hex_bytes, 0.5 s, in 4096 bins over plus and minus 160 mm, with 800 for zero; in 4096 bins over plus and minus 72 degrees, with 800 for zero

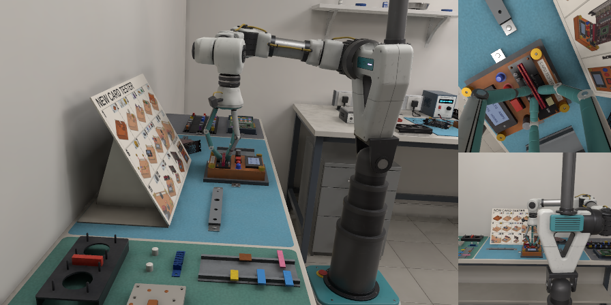R 8 345 1036, 0 100 0, -51 0 86, 12, tips 0 -12 198, 12 6 198, -10 5 197. Base. Camera 398, 2 31 95, 100 -6 0

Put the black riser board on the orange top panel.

7F97FA6D7800800800E928007E27F77F47FE8037F380A7FA800800800
